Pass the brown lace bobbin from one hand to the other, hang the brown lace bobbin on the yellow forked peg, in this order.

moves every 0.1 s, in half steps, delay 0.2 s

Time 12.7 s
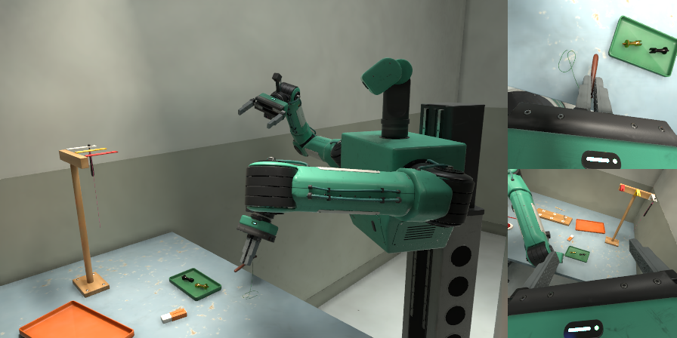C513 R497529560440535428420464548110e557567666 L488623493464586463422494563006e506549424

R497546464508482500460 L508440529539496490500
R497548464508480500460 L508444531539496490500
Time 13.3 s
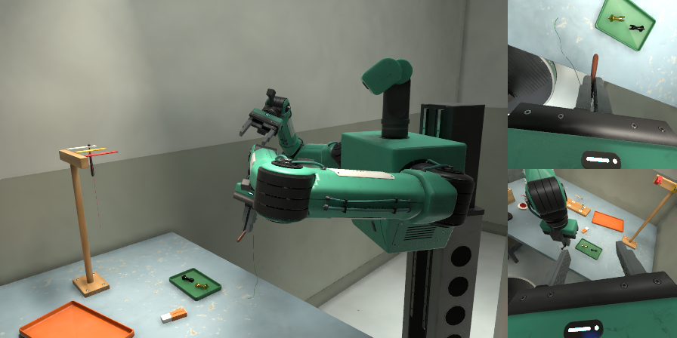C513 R495544550456544421412461527064e544578661 L490602502475597500418479553006e511548410

R498546468510482499500 L507438533539496492500
R497546466510482499500 L506440531539496492500
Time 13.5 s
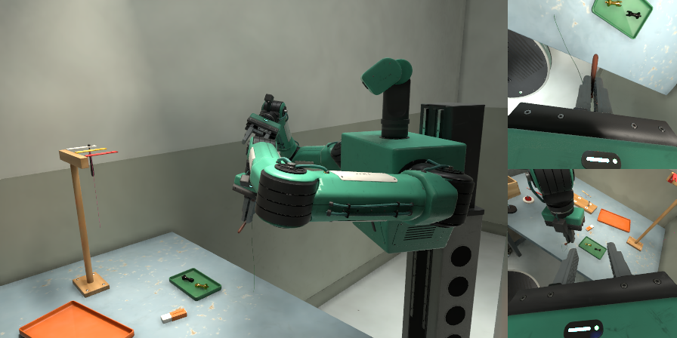C513 R495549546462546420410460520045e541581658 L490597506478597513417475549006e512548407

R495546464510482497500 L506438531541496491500
R497544464508484498500 L507438533539496490500
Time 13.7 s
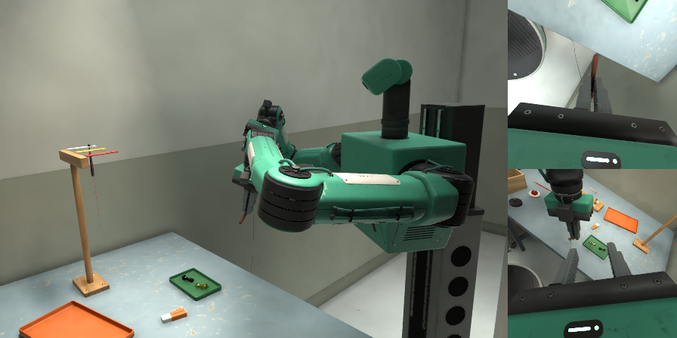C513 R494554543467549419409460513045e537584656 L491590510481595526415471544006e513550404

R497540464506486500500 L506438531539498490500
R495536466504490501500 L506436531539498492500
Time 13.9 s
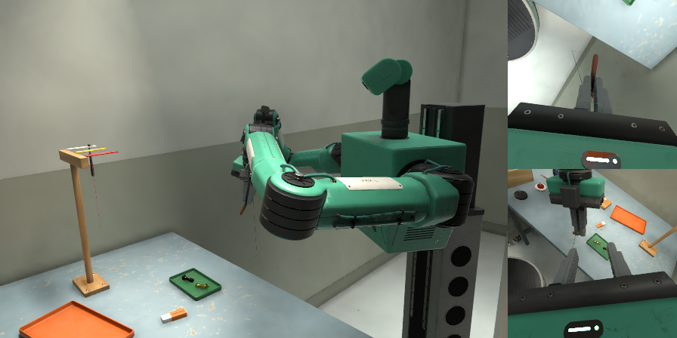C513 R493560539473552419408461505045e533587653 L491584513484591539413468538006e514552402

R496530468504494499500 L508438529537496492500
R497520472502498499500 L507448525531496492500
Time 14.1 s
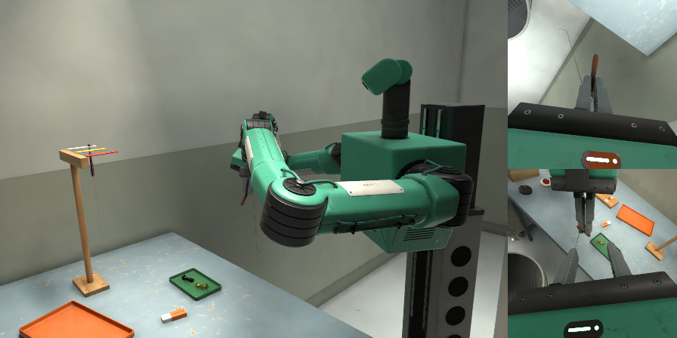C513 R493564535477554419408461500045e530590650 L492577517486585551412466533006e514554401

R498514478 L505460519523498494500
R500506485 L504476509514500498500
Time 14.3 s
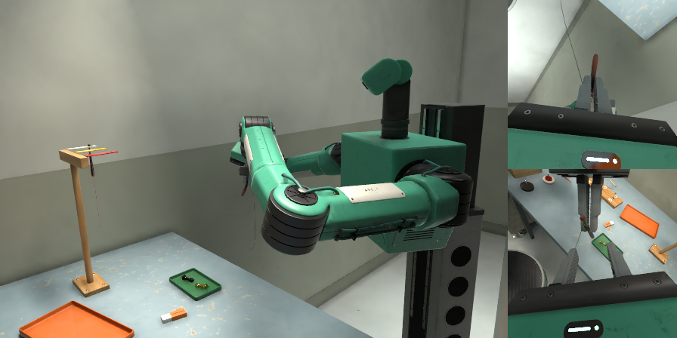C513 R492568532480555419408461497045e527592647 L492571520488578562410465527006e514557400

hold
hold
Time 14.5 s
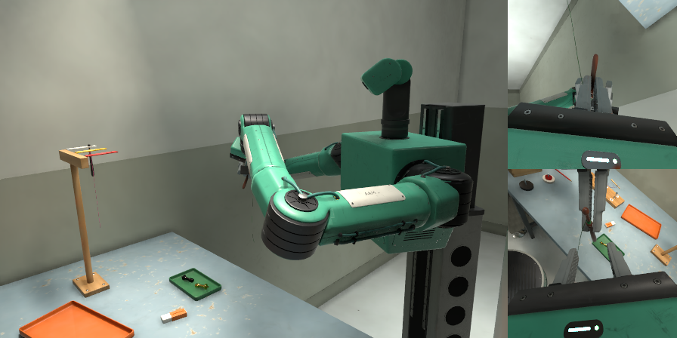C513 R491570529480555419408461496045e525594645 L492566522489572568409465523006e514559399

R502498499
hold
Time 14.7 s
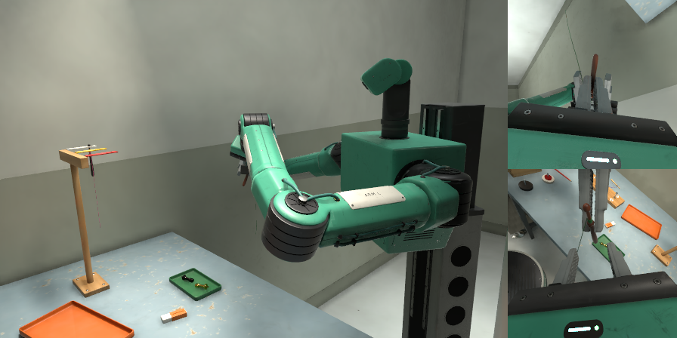C513 R491570529480555419408461496045e525594645 L493565523489571570409465522006e515560399

hold
hold
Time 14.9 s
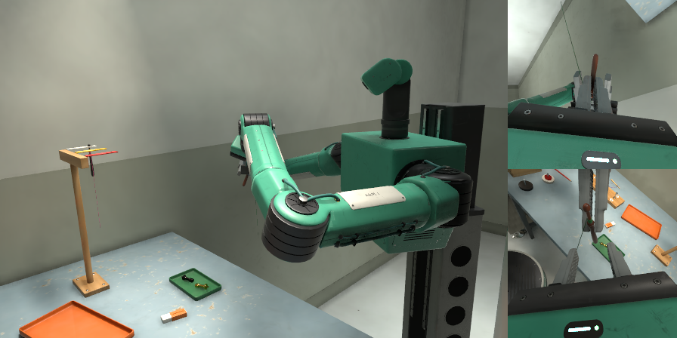C513 R491570529480555419408461496045e525594645 L493565523489570570409465522006e515560399

R503496497 L504498499
hold
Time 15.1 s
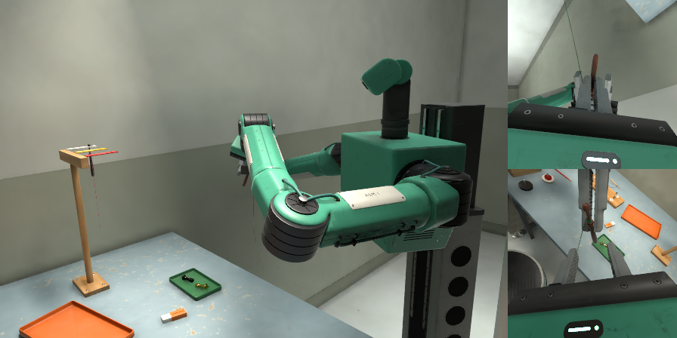C513 R491570529480555419408461496045e525594645 L493566523489571570409465522006e515560399

hold
hold
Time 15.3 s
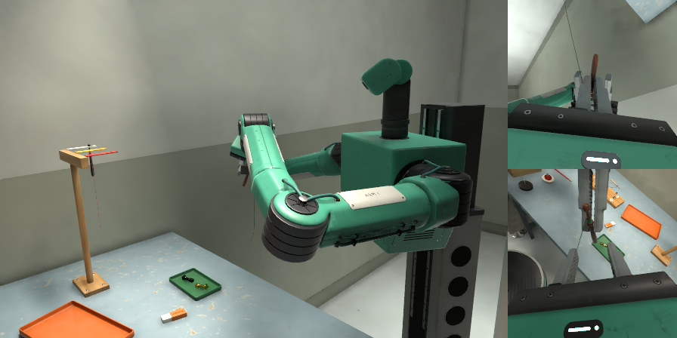C513 R491570529480555419408461497045e525594645 L493566523489571570409465522006e515560399

hold
hold
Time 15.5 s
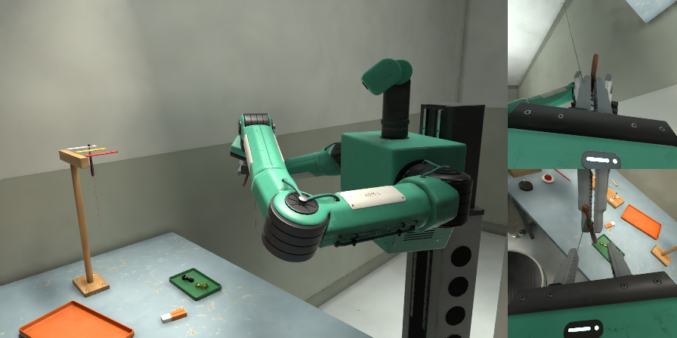C513 R491570529480555419408461497045e525594645 L493566523489571570409465522006e515559399

hold
hold
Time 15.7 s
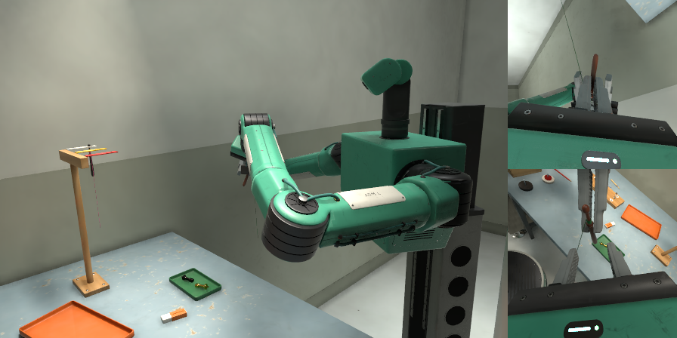C513 R491570529480555419408461496045e525594645 L493566523489571570409465522006e515559399

hold
hold
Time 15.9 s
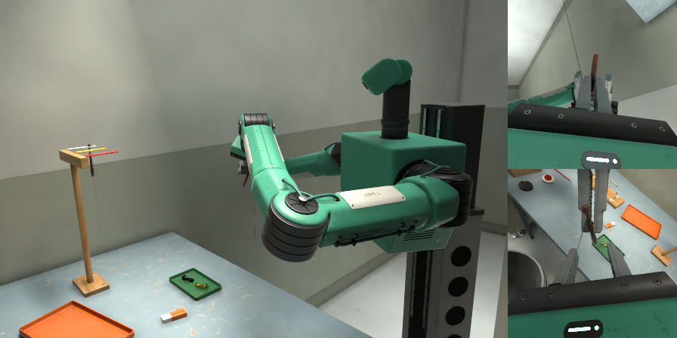C513 R491570529480555419408461496045e525594645 L493566523489571570409465522006e515559399

hold
hold
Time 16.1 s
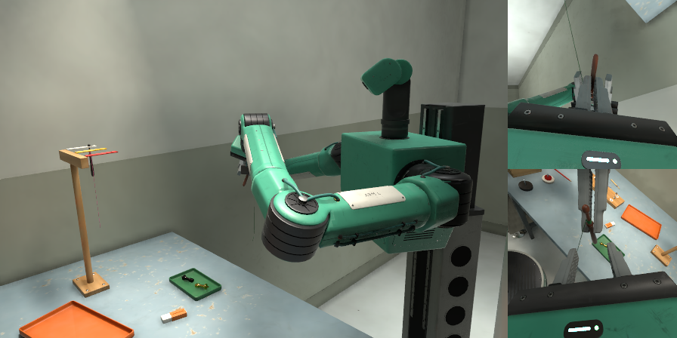C513 R491570529480555419408461496045e525594645 L493566523489571570409465522006e515559399

hold
hold
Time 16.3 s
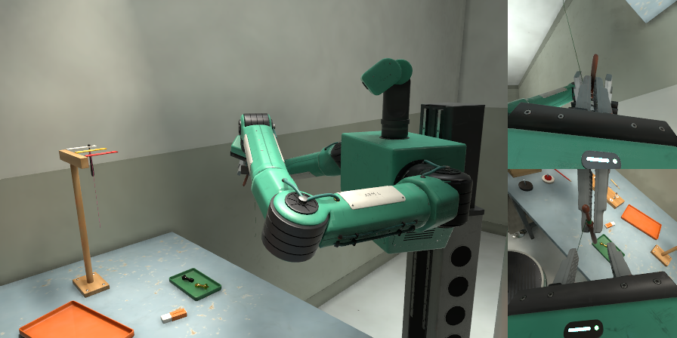C513 R491570529480555419408461496045e525594645 L493566523489571570409465522006e515559399

hold
hold
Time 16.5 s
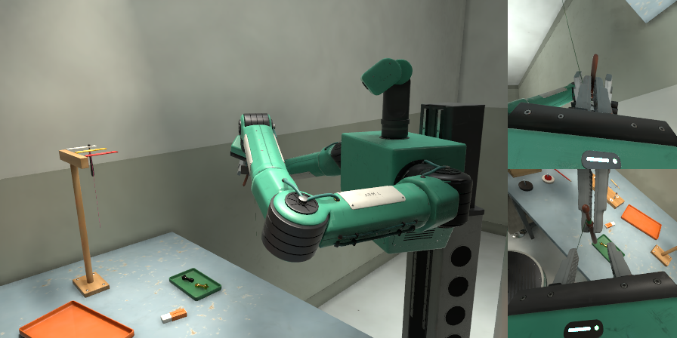C513 R491570529480555419408461496045e525594645 L493566523489571570409465522006e515559399

hold
hold
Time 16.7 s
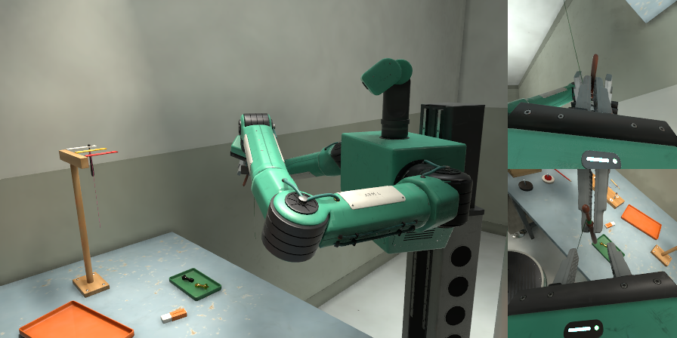C513 R491570529480555419408461496045e525594645 L493566523489571570409465522006e515559399

hold
hold
